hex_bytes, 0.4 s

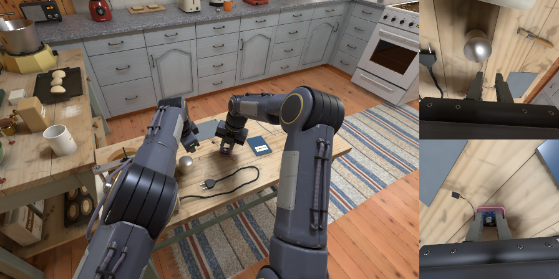R 63 639 613, -18 98 6, 94 19 -30, 22. L -69 568 558, 14 94 31, -51 -20 83, 22. Camera 1479, 0 69 72, 100 0 0

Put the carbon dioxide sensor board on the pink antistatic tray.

7FE7F4809800800800A997FF800800800800800CC5
